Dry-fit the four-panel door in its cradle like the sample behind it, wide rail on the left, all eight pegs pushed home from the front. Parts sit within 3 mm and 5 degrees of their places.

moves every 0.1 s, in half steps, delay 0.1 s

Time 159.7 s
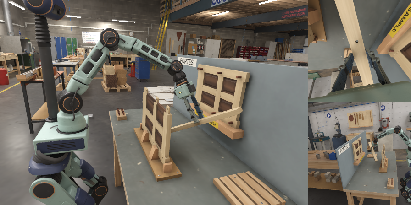C517 R563578456551580468562493579044e444490478

R546420428468464484500
R543420435468462486500
R537422439466462486500
R534424444464462486500
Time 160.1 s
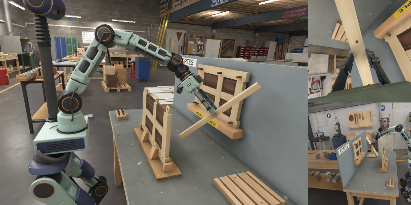C517 R573560441568565468536508593044e441487470

R531430450464462488500
R529434456465464490500
R524438461463466490500
R521442469462466488500
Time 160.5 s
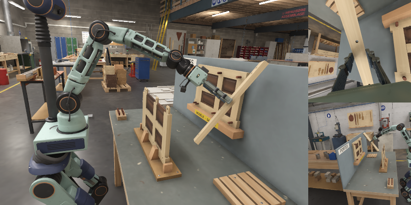C517 R580546431582550474510532594044e439484461

R519446474460466488500
R518452478458466489500
R514458484458468489500
R511462491460470488500
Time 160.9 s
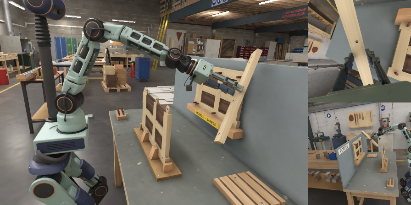C517 R585535425592536484491559580044e437484452

R508468497460470486500
R506474501460470484500
R505482507458470485500
R506486513458472485500
